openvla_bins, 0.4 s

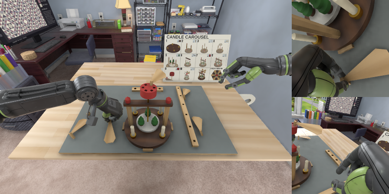R 284 -50 445, -55 63 55, -59 -76 29, 4, tips 15 34 124, 15 61 126, 6 44 74, -10 40 66, -21 39 59. L -161 106 568, -37 60 71, -90 -4 -43, 0, tips 15 -38 124, 16 -56 125, 6 -44 69, -10 -40 62, -20 -39 56. Base. Head 0 42. Camera 500, 0 -74 -67

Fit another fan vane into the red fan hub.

128 128 128 128 128 128 11 128 128 128 128 128 128 128 128 128 128 128 128 128 128 128 124 114 116 128 130 128 1 127 135 130 126 121 130 128 128 125 128 127 126 128 127 126 128 128 128 128 128
